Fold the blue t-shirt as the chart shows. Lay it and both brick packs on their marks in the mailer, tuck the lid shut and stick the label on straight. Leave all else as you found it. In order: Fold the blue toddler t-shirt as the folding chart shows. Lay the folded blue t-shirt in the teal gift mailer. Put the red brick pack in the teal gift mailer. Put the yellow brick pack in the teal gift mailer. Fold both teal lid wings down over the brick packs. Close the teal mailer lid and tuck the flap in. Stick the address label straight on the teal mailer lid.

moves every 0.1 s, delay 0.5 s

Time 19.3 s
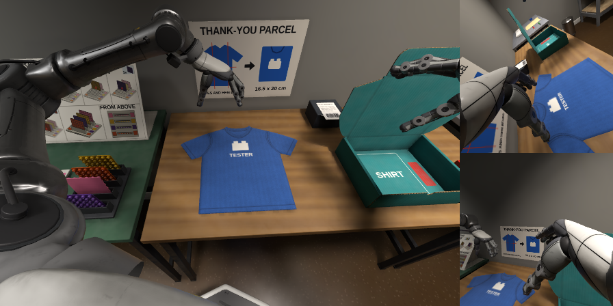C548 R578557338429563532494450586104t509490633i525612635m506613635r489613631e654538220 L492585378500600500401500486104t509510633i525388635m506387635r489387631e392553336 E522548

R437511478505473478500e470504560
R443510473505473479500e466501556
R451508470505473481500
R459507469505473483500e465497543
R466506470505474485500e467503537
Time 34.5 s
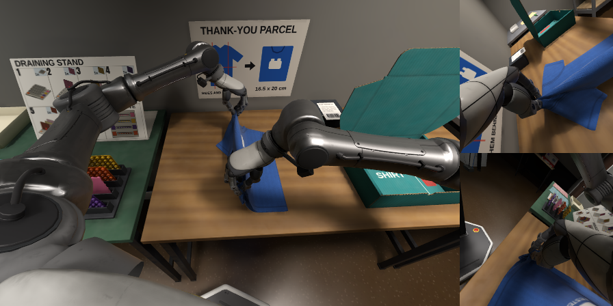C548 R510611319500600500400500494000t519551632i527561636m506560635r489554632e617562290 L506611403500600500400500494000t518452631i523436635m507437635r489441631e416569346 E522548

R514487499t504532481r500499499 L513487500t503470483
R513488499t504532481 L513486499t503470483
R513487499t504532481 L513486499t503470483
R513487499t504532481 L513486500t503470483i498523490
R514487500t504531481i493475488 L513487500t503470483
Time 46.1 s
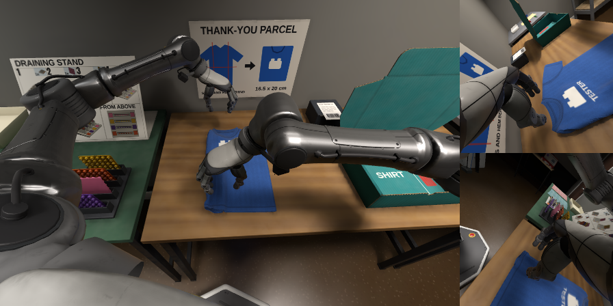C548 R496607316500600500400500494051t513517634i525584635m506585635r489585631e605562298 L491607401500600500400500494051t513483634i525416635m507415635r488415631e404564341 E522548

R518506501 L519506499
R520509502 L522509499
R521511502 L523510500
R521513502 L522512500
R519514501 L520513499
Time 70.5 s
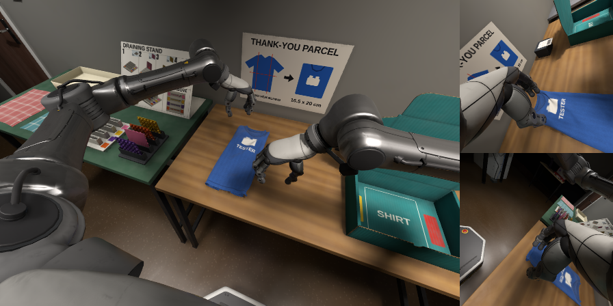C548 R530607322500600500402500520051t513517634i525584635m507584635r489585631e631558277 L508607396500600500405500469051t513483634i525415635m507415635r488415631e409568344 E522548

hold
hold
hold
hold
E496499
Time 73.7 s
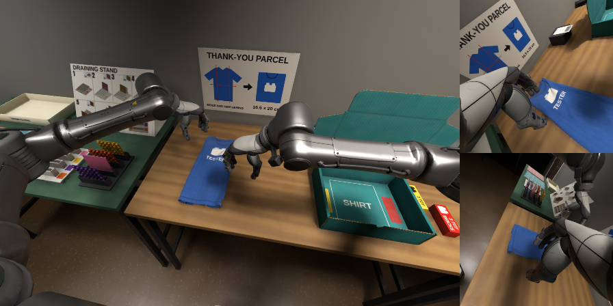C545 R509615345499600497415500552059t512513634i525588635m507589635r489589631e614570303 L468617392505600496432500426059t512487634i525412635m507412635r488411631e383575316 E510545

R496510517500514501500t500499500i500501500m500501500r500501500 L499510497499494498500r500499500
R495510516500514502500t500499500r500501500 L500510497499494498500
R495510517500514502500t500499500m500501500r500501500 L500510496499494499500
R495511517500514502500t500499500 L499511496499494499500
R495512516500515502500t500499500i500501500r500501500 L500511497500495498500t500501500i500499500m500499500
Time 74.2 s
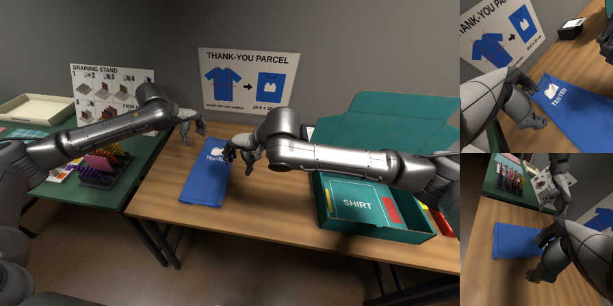C545 R506621355496600495433501574062t512512634i525590635m507590635r489590631e607578305 L467623391507600494442500418063t512489634i525410635m507409635r488409631e382579314 E510545

R494512516500515502500 L500512496500495498500
R493513517500514502500t500499500m500501500e481512503 L501512496500495498500r500499500
R492515517501514503500 L501512496500495498500
R491516517501514503500 L502513496500495498500
R490517517501514503500 L502514496500495498500
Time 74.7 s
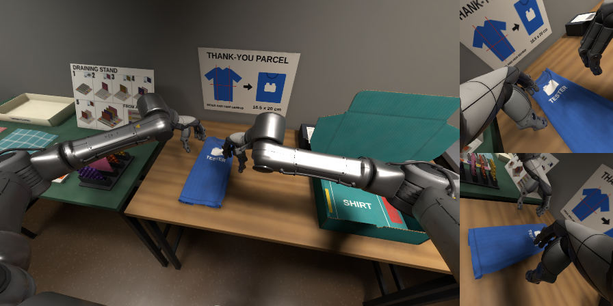C545 R503627365491599495455500589064t512511634i525591635m507591635r489592631e599586306 L466630390512599494452500412064t512489634i525409635m507409635r488409631e382585311 E510545

R490517516501514504500 L502513496500496498500
R491516514502513504500 L502512496501496498500
R492513512502511503500 L502511496501497498500
R494510509502508502500 L502509497500498498500
R496507506501506501500 L502505498500498499500
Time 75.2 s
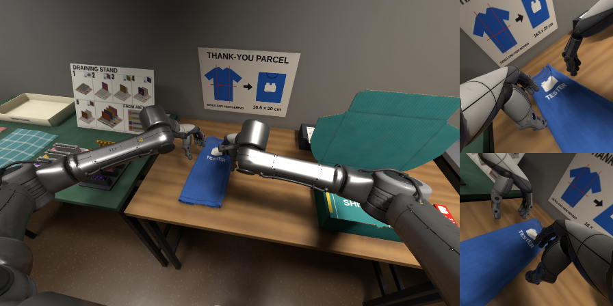C545 R498636375485599498480499598065t512510634i525592635m507592635r489592631e588594306 L467637388516599495461501408065t512490634i525408635m507408635r488408631e383592307 E510545

R498503502501503501500 L502502498
hold
hold
hold
R500505499 L501505498
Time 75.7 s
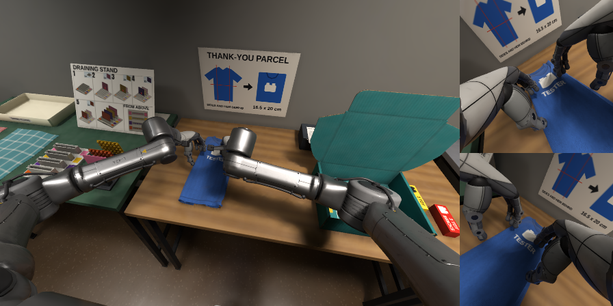C545 R494643382480598502499497600065t512510634i525592635m507592635r489592631e578600305 L468643387520598496466503406065t512490634i525408635m507408635r488408631e384597304 E510545

R500511498 L501511497
R501514497 L502514497e503505499
R501514497 L502513498
R501513497e498503498 L502512498
R501512497 L502512497
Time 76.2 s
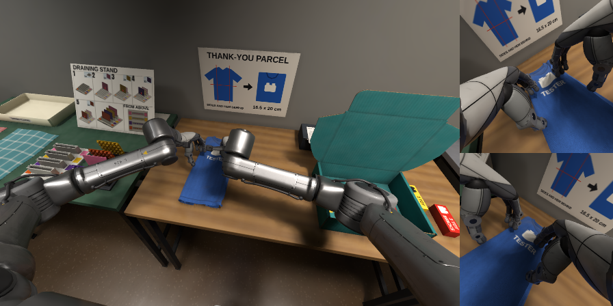C545 R493644383480598503500497600065t512510634i525592635m507592635r489592631e578601305 L468644387520598496466503406065t512490634i525408635m507408635r488408631e384598304 E510545

R502507498 L501507497
hold
hold
hold
R501501499 L501501499
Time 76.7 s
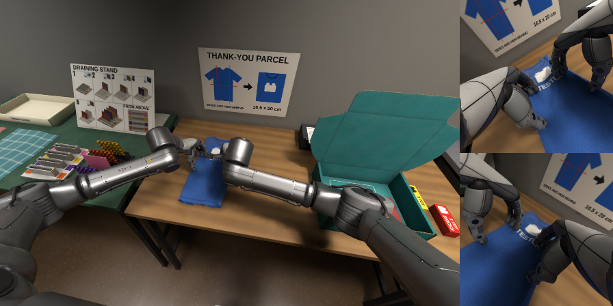C545 R493652382480598503500497600065t512510634i525592635m507592635r489592631e577605303 L469652386520598496466503406065t512490634i525408635m507408635r488408631e386601302 E510545

R501502499 L501502499
R500503499 L501503499
R500503499r500501500 L501503499
hold
hold
Rt500499500m499500500 Lt500501499r501500500
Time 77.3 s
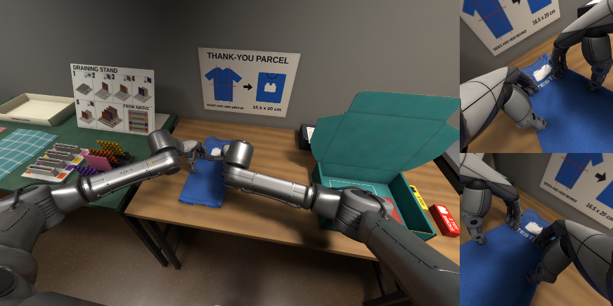C545 R494654382480598503500497600065t512510634i525592635m507592635r489592631e577605302 L469654386520598496466503406065t512490634i525408635m507408635r488408631e386602302 E510545

Rt500501500i500499500m499499500r500499500 Lt500500499i500501500m499501500r501501500
Rt500506500i500496500r500495500 Lt500496500i500503500m500502500r500504500
Rt501513499i500493500m500497500r500494500 Lt501486500i500508500m500505500r500507500
Rt501521498i499489500m500494500r500494500 Lt501478498i499513499m500507499
Rt501522497i499488499m500492499r500495500 Lt501478497i499513499m500508499r500506500
Rt501515498i499490499m500491499r500493500 Lt501485497i500510499m500508499r500507500
Rt499506499i500494499r500493500 Lt499494499m500507500r500507500
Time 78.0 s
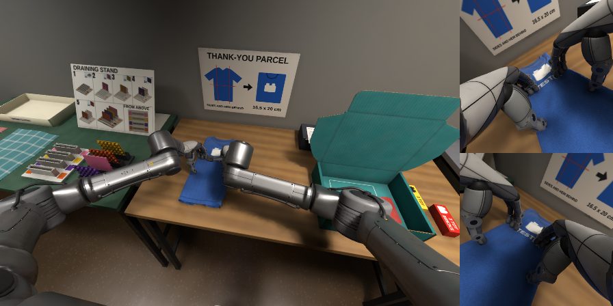C545 R493654382480598503500497600064t512511634i525591635m506592635r489591631e577605303 L469654386520598496466503406065t512490633i525409635m507409635r489409631e386603302 E510545

Rt498497501i501500500m500497500r500496500 Lt498503501i501500500m499503500r500503500
Rt498491502i501504501m500499501r500499500 Lt498509502i500496501m500500501
R502501499499500500500t497486502i501507501m500501501r500502500 Lt497514502i500492501m500498501r500497500
Rt498489502i500504501m500499501r500501500 L500501499t498510502i500496501m500500501r500499500
Rt498491501 Lt499508501i500498500r500499500
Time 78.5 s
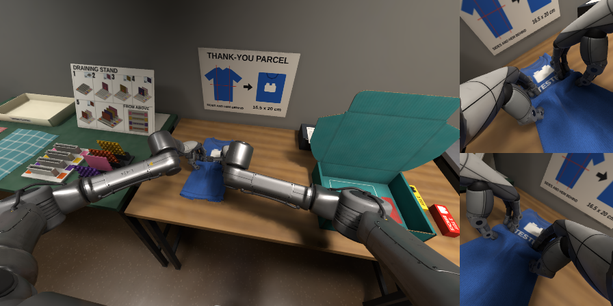C545 R493654382480598504500496600028t516534632i524575634m506582634r489582631e577606302 L469654386520598496466503406028t516466631i524425634m507419634r489419631e386603302 E510545

Rt500498500i500499500r500498500 Lt500502501i500501500r500502500
R501502499t500503500r500497500 L501501499499500500500t500497500i500502500r500503500
Rt501512498i500495499m500498499r500495500 Lt501488498i500506499m500502499r500505500
Rt502519496i499491498m500495499 Lt502481496i499510498m500505499
Rt502521495i499489498m500494499r500496500 Lt502480495i499511498m500506499r500504500
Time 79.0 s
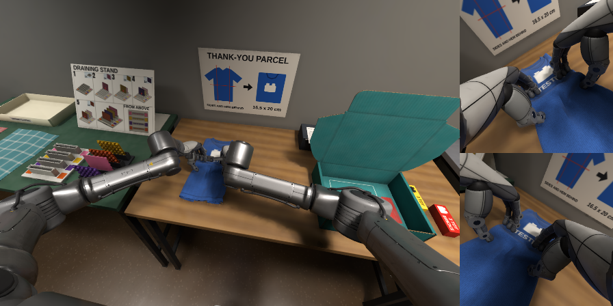C545 R493654382480598503499497600044t514522634i525581635m507582635r489582631e577605303 L469654386520598496466503406042t514478634i525420635m507419635r489419631e386603302 E510545

Rt501515496i499491498m500494499r500496500 L500501498t501486496i499508498m499506499r500504500
Rt500509498i500493499m500494499r500495500 Lt500491498i500506499m499506500r500505500
Rt499505499m500495500r500495500 Lt499494499i500505499m500505500r500505500
Rt499505499i500495500m499495500r500496500 Lt499495499m500504500
Rt499506499i500495499m499496500r500496500 L501501499t499494498i500506499m500505499r500504500
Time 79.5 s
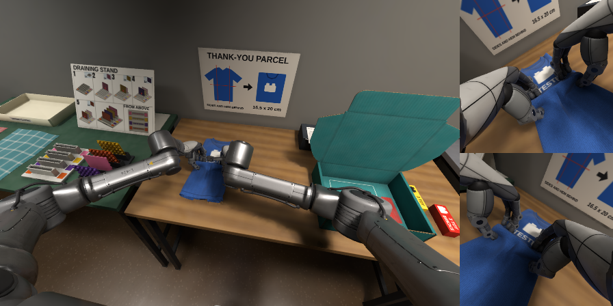C545 R493654382480598503499497600021t517538631i524572634m507578634r489577631e577605303 L469654386520598496466503406019t517462631i524429634m507423634r489424631e386603302 E510545

Rt499506499i499494499m500496500r500496500 Lt499495498
Rt499507498i499494499m500496500r500495500 Lt499494498m500504500r500503500
Rt499507497i499493498m500496499 L500501498499500500500t499493498i499506499r500503500
Rt500509497i500492498m500496499r499495500 Lt500492498m500504500
Rt500509497m500496499 Lt500492497i499507498r499503500
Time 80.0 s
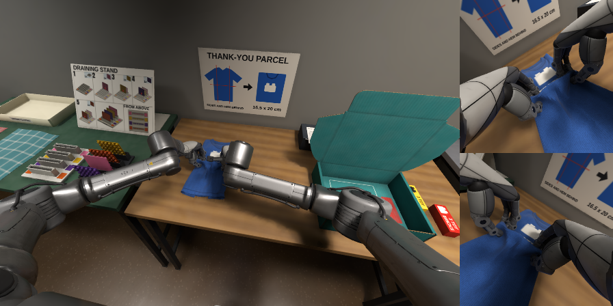C545 R493654382480598503499497600007t518545630i524566634m506571634r489572631e577605303 L469654386520598496466503406007t518455630i524434633m506429634r489430631e386603302 E510545

R501502499499500500500t500509497 Lt500491497i499508498m500504499r499503500
Rt500510496i499492497m500496499r500497500 Lt500491497m500504499r500503500
Rt500510496i499491497 Lt500490497
R502503498499501501500t500510496 Lt500490496i500509497m500505499r500502500
Rt500510496 Lt500489496r500502500
Rt500511496m500496499r500496499 Lt500489496i499509497
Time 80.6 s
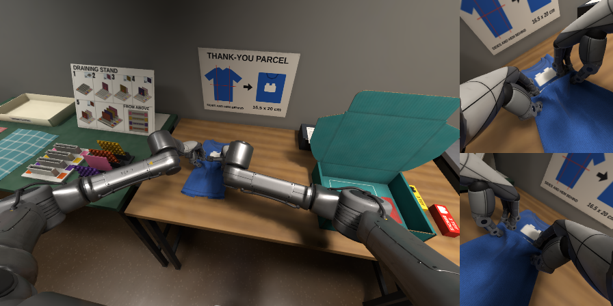C545 R493654382480598503499497600005t518545631i525565634m506568634r488567632e577605303 L469654386520598496466503406005t518455631i524435634m507432634r489433631e386602302 E510545

R501503499499500500500t500511496 Lt500489496r500502500
Rt500511496 Lt500489496i498510497m499505499r500502500
Rt500511496 Lt500489496i499510497
Rt500511496 Lt500489496
Rt500511496m500496499r500497499 Lt500488495m500505498r500502499
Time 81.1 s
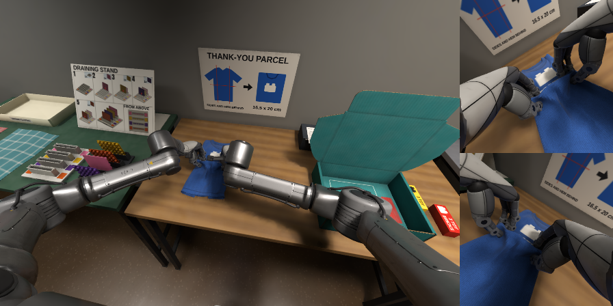C545 R493654382480598503500497600005t518545631i525565634m507567634r489566632e577605303 L469654386520598496466503406004t518455631i525435634m507433634r489436632e386602303 E510545

Rt500511496 Lt500488495i499510497
Rt500511496 Lt500488495
Rt500512496 L500502499499500501500t500488495
Rt500512495i499490497 Lt500488495m500505498
Rt500512495 Lt501487495
Rt500512495m500495498 Lt501487495
R502500498t500512496i498490497 L500499498t501487495
R502496498t500512496 L500496498t501487495m499506498r500502500
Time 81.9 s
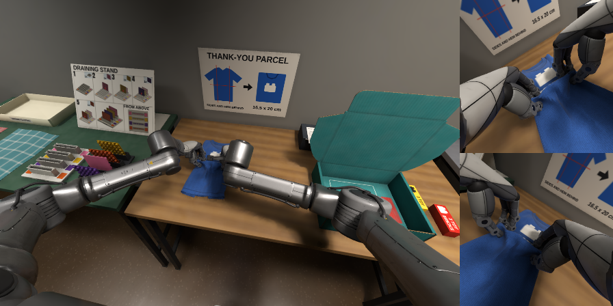C545 R493654382480598502499498600004t518545631i525565634m507566634r489564631e576605303 L469654387520598495466502406004t518455632i525436635m507434634r489438631e386602303 E510545

R502491499t500512495 L499490499t501487495i498511496
R503486499t501513495i499489497m499495499 L499485499t501487495
R503481498t501513495 L499481499t501487495
R502479498t501513494i499489496m499494498 L500479499t501487495i499511496
R501479498t501514494i498488496m500494498 L500479499t501487495
R501479499t501514494e503488507 L499479499t501487495
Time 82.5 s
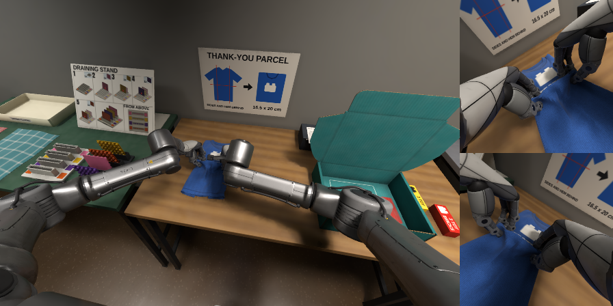C545 R494653382480598502500498600004t518545632i524565635m507566634r489563631e577604303 L468652386520598495466502406003t518455632i525436635m506435634r489439631e385601303 E510545

R501479498t501515494 L500479498t501487494
R502479497t501515494 L500479497t501487494
R501479497501500500500t501515494 L500479497501500500500t501487495
R501479496t501515494m500494498 L500479497t501487495
R501479496t501515494 L500479496501500500500t501487495
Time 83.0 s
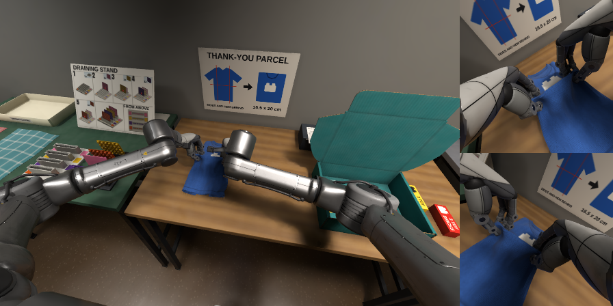C545 R494642381479598502500498600004t518545632i524564635m506565635r489563631e579600305 L468642386520598495466502406003t518455632i525436635m506435634r489439631e383596304 E510545

R500479496501500499500t501515494 L499479496t501487495
R501480496t501515494r500499500 L499479496501500499500t501487495
R501480496501500500500t501515494e502490505 L500479496t501487495
R501479496501500500500t501515494e502489505 L500479496501500500500t501487494
R500479495501500500500t501515494r500499500e501490505 L500479495t501487494r500501500
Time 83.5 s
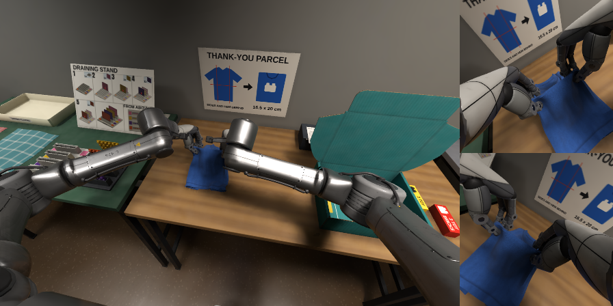C545 R494631380479598503500497600004t518545632i524564635m507565635r489562630e581596307 L468631385520598496466503406003t518455632i525436635m506435635r489439631e381591305 E510545

R500481494t501515494 L500480494501500500500t501487495
R500480494501500500500t501515494 L499481494t501487495
R500480493t501515494r500498500 L499480494501500500500t501487495
R500480492501500499500t501515494 L500480493501500500500t501487495
R500480492501500499500t501515494 L500480492501500500500t501487495
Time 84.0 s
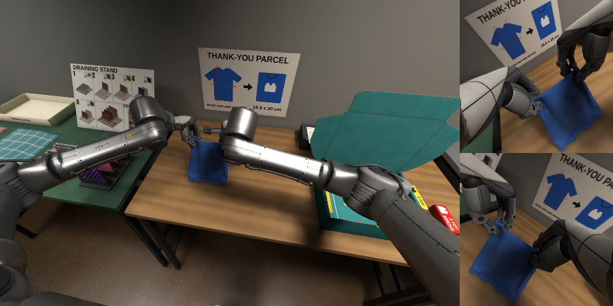C545 R494620379480598505500495600004t518545632i524564635m507565635r489562631e582591310 L467620383521598498466505406003t518455632i525436635m506435635r489439631e378586306 E510545

R500481491501500500500t501515494r500498499 L499480491501500500500t501487495e494487500
R499481490501499500500t501515494 L498481491501500500500t501487494
R500481490501500500500t501515494 L499481490501500500500t501487494m500506498
R500482491501500500500t501515494 L499482491501500500500t501487495
R500485492501500499500t501515494e500492503 L499485492501500500500t501487495
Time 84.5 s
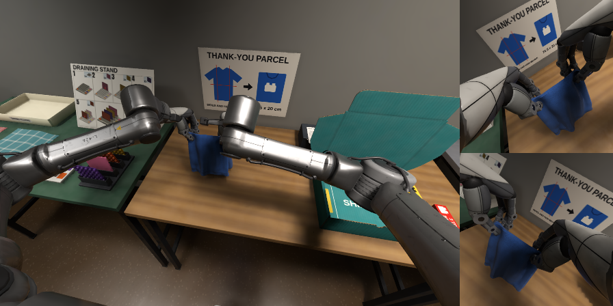C545 R493610375481598507500493600004t518545632i524564635m507565635r489560631e582587312 L467610380521598500466507406003t518455632i525436635m506435635r489440631e376581306 E510545

R500489494501500499500t501515494e500492503 L500488493t501487495
R500492495t501515494 L500492495501500500500t501486495
Rt501515494 L500496497t501486495
R501498498t501515494 Lt501486495i498512496
Rt501515494 Lt501486494
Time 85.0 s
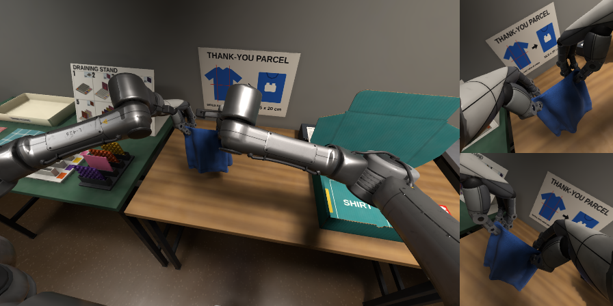C545 R493601371481598509500491600004t518545632i524564635m507565635r489560630e582584313 L466601376521598502466509406003t518455632i525436635m506435635r489440631e372575305 E510545

Rt501515494 Lt501486494r500501500
Rt501515494 Lt501486494
Rt501515494 Lt501486494
Rt501515494 Lt501486494
Rt501515494 Lt501486494
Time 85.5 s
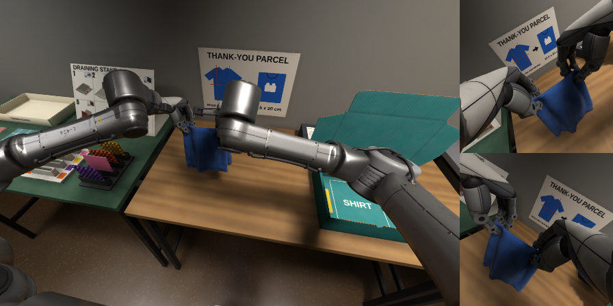C545 R492599370481598510500490600004t518545632i524564635m507565635r489560630e582582314 L466599375521598503466510406003t518454632i524435635m506435635r489440631e372574304 E510545

Rt501515494 Lt501486494
Rt501515494 Lt501486494
Rt501515494 Lt501486494
Rt501515494 Lt501486494
R502498498t501515494 L501498499t501486494
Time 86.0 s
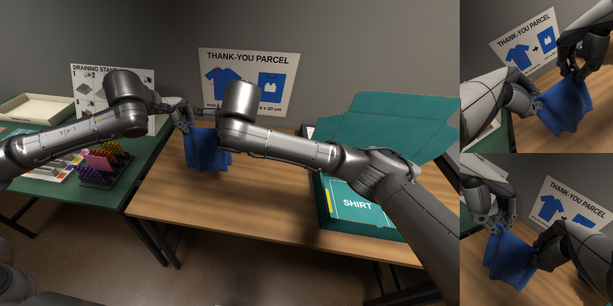C545 R492599370481598510500490600004t518545632i524564635m507565635r489560630e582582314 L466599375521598503466510406003t518454632i524435635m506435635r489440632e372574304 E510545

R504496497501500500500t501515494 L504495498t501486494
R507493496502500500500t501515494 L507493496502500500500t501486494
R511490495503500500500t501515494 L510490494503500499500t501486494
R514488493503500500500t501515494 L513488493503500499500t501486495
R516486493504500499500t501515494 L516486493503500500500t501486495
R518486492504500499500t501515494 L517486493504500500500t501486494
R519488492503500499500t501515494 L518487492504500499500t501486494i499513496m500507498r500501500
R519490492503500499500t501515494 L519489492503500499500t501486494
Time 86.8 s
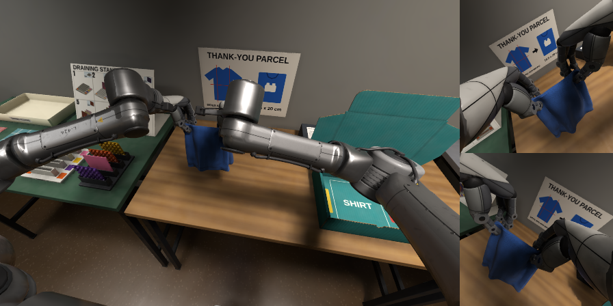C545 R495596369482598512500488599004t518545632i524564635m507565635r489560630e585582313 L468596374522597505466513407003t518454632i524435635m506435635r489440632e373574306 E510545

R519491493t501515494e519497494 L519491493503500500500t501486494
R520493493502500500500t501515494e519497493 L520494492t501485494i498513495m500507497r500501500
R521495493t501515494 L520495492502501500500t501485494i498513495
R521496492501500500500t501515494 L520496493t501485494
R520496492502500499500t501515494 L520496493502500500500t501485494r500501499
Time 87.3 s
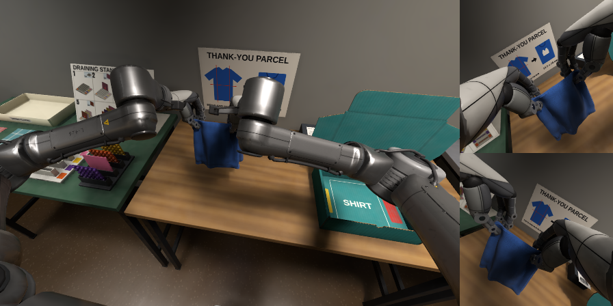C545 R504590366483597519500481598004t518545632i524564635m507565635r489560630e593581311 L477590371523597511467519408003t518454632i525436636m506435636r489440632e378576311 E510545

R521496493t501515494 L521496493t501485494
R522497493501500500500t501515494 L521497493502500500500t501485494
R522497493501500500500t501515494 L522497493t501485494
R522497493t501515494 L522497492501500499500t501485494
R523498493501500500500t501515494e520496487 L522497493t501485494
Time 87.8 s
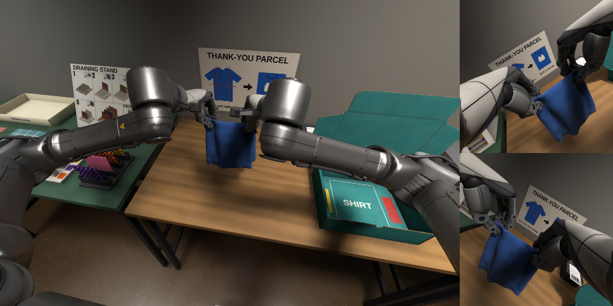C545 R515588363483596522499477597004t518545632i524564635m507565635r489560630e603581306 L488588367523596515466522409003t518455633i525436636m507435636r489441632e387578318 E510545

R522498493t501515494 L522498493501500500500t501485494
R522498493t501515494 L521498493t501485494
R520499494500500499500t501515494 L519499494t501485494
R517499495t501515494 L517498495t501485494
R513499496t501515494 L512499496t501485494
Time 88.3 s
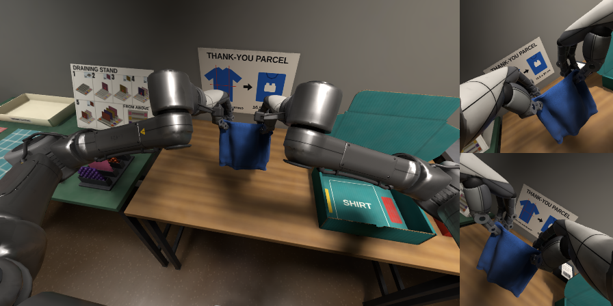C545 R526587360483596524499475597004t518545632i524564635m507565635r489560630e614581300 L500587364524596517467524409003t518455633i525436636m507435636r489441631e398581324 E510545

R508499497t501515494 L508499497t501485494
Rt501515494 L503499498t501485494
Rt501515494 Lt501485494
R500499498t501515494 Lt501485494
Rt501515494 Lt501485494
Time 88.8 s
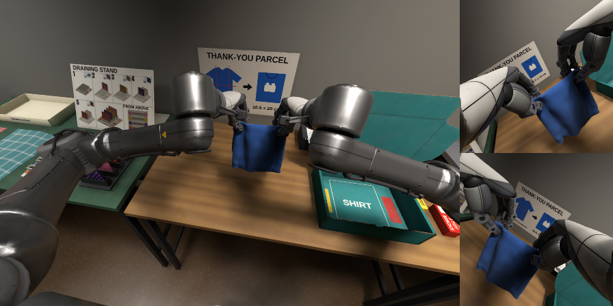C545 R536586357484596525499475597004t518545632i524564636m507565635r489560630e622580293 L509586362524596517467525409003t518455633i525436636m507435636r489441631e408582329 E510545

Rt501515494 Lt501485494
R500499499t501515494 Lt501485494 B500496500
Rt501515494 Lt501485494 B500488500
Rt501515494 Lt501485494 B500478500
Rt501515494 Lt501485494 B500468500
Rt501515494 Lt501485494 B500459500
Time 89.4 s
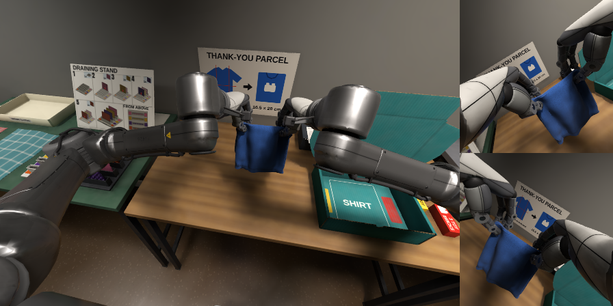C545 R537586357484596525499475597004t518545632i524564636m507565635r489560630e623580292 L510586362524596517467525409003t518455633i525436636m507435636r489441631e409582330 E510545

Rt501515494 Lt501485494 B500451501
Rt501515494 Lt501485494 B500445501
Rt501515494 Lt501485494 B500440500
Rt501515494 Lt501485494 B500436500
Rt501515494 Lt501485494 B500433501
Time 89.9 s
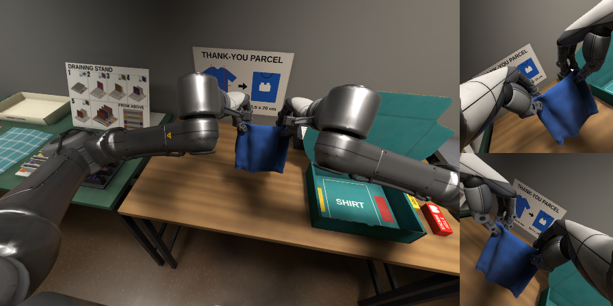C545 R538586357484596524499475597004t518545632i524564636m507565635r489560630e626580291 L511586362524596517467525409003t518455633i525436636m507435636r489441631e413582329 E510545

Rt501515494 Lt501485494 B500432500
Rt501515494 Lt501485494 B500434500
Rt501515494 Lt501485494 B500437500
Rt501515494 Lt501485494 B500441500
Rt501515494 Lt501485494 B500446501
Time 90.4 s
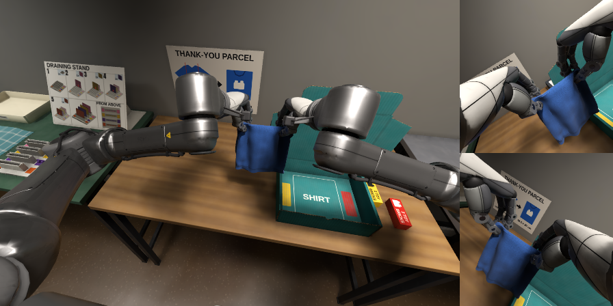C545 R537586357484596524499475597004t518545632i524564636m507565635r489560630e627580292 L510586362524596517467525409003t518455633i525436636m507435636r489441631e413582329 E510545

Rt501515494 Lt501485494 B500453501
Rt501515494 Lt501485494 B500461500
Rt501515494 Lt501485494 B500470500
Rt501515494 Lt501485494 B500479500
Rt501515494 Lt501485494 B500489500
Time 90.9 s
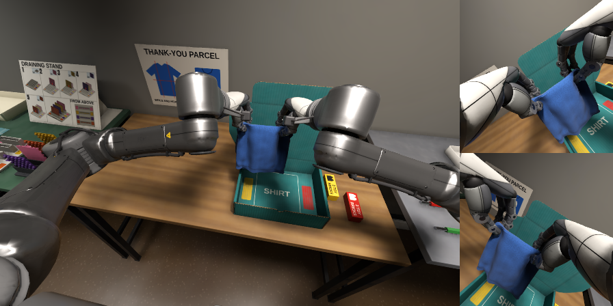C545 R537586357484596525499475597004t518545632i524564636m507565635r489560630e625580292 L510586362524596517467525409003t518455633i525436636m507435636r489441631e411582329 E510545

Rt501515494 Lt501485494
Rt501515494 Lt501485494
Rt501515494 Lt501485494
Rt501515494 Lt501485494
Rt501515494 Lt501485494
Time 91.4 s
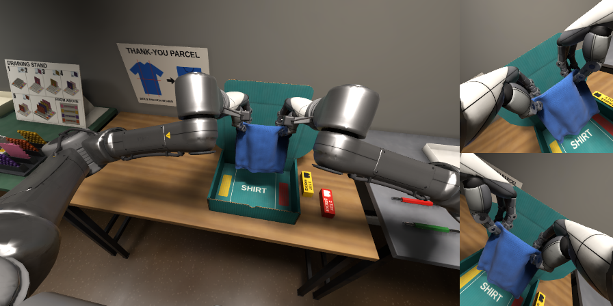C545 R537586357484596525499475597004t518545632i524564636m507565635r489560630e621580293 L510586362524596517467525409003t518455633i525436636m507435636r489441631e408582330 E510545

Rt501515494 Lt501485494
Rt501515494 Lt501485494
Rt501515494 Lt501485494
Rt501515494 Lt501485494
Rt501515494 Lt501485494
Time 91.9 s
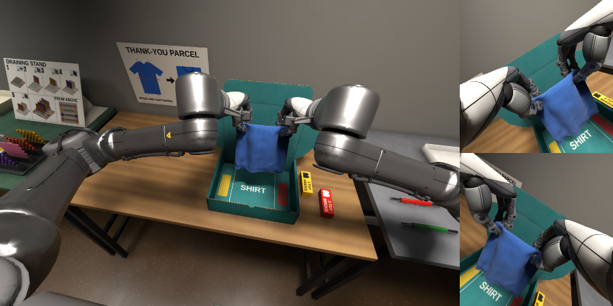C545 R537586357484596524499475597004t518545632i524564636m507565635r489560630e623580292 L510586362524596517467525409003t518455633i525436636m507435636r489441631e409582330 E510545

Rt501515494 Lt501485494 E496499
Rt501515494 Lt501485494 E482495
Rt501515494 Lt501485494 E465489
Rt501515494 Lt501485494 E457487
Rt501515494 Lt501485494 E467490
Rt501515494 Lt501485494
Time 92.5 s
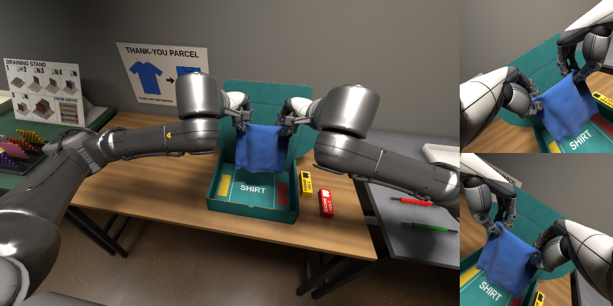C545 R537586357484596524499475597004t518545632i524564636m507565635r489560630e623580292 L510586362524596517467525409003t518455633i525436636m507435636r489441631e409582330 E510545

Rt501515494 Lt501485494
Rt501515494 Lt501485494
Rt501515494 Lt501485494
Rt501515494 Lt501485494
Rt501515494 Lt501485494
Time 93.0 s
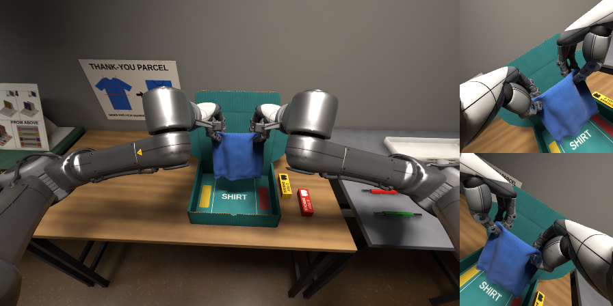C543 R516587361480596522483475595004t518545632i524564636m507565635r489560630e610581311 L488587361521596521482525405003t518455633i525436636m507435636r489441631e394584313 E501542

Rt501515494 Lt501485494
R500502499t501515494 L500502499t501485494
R500505499501500500500t501515494 L500505499501500500500t501485494
R500509499502500500500t501515494 L499509499502500500500t501485494
R499512500503500500500t501515494 L499512499503500500500t501485494
R499514501503500500500t501515494 L499514501503500500500t501485494
R499515502504500500500t501515494 L498515503504500500500t501485494
R500516503504500500500t501515494 L498516503504501500500t501485494
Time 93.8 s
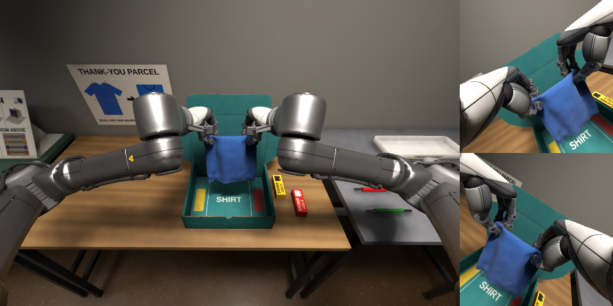C542 R514589361480596522482475595004t518545632i524564636m507565635r489560630e609582312 L487589361520595522483525405003t518455633i525436636m507435636r489441631e392585311 E500542

R500515504504500501500t501515494 L499515504504501500500t501485494
R500514504505500501500t501515494 L499514504505500500500t501485494
R500513505505500500500t501515494 L499514505506500500500t501485494
R500513505505501500500t501515494 L499514506506500500500t501485494
R499513506506501500500t501515494 L499513506505500500500t501485494
